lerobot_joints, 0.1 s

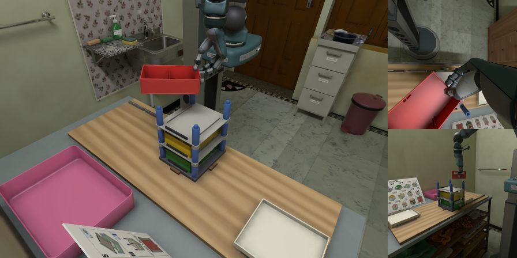R joints 67 13 107 59 -117, 199 -429 1170, -38 -48 -79, 53 59 -61, 4, tips 16 35 124, 24 54 125, 6 53 126. Torso joints 739. Base. Camera 614 -991 1486, -48 62 -63, 78 62 2
{"j1.pos": 67.4, "j2.pos": 12.8, "j3.pos": 106.6, "j4.pos": 58.7, "j5.pos": -116.9, "grip.pos": 4, "thumb_x.pos": 15.5, "thumb_y.pos": 34.6, "thumb_z.pos": 124.3, "index_x.pos": 23.9, "index_y.pos": 53.7, "index_z.pos": 124.9, "middle_x.pos": 5.7, "middle_y.pos": 53.5, "middle_z.pos": 125.5, "t1.pos": 739.4, "forward.pos": 0.0, "left.pos": 0.0, "turn_left.pos": 0.0}

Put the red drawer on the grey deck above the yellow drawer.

{"j1.pos": 65.9, "j2.pos": 10.7, "j3.pos": 109.4, "j4.pos": 57.9, "j5.pos": -124.4, "grip.pos": 0, "thumb_x.pos": 15.5, "thumb_y.pos": 43.5, "thumb_z.pos": 121.6, "index_x.pos": 23.6, "index_y.pos": 52.0, "index_z.pos": 124.3, "middle_x.pos": 6.0, "middle_y.pos": 48.5, "middle_z.pos": 123.5, "t1.pos": 739.4, "forward.pos": -0.1, "left.pos": 0.0, "turn_left.pos": 0.0}
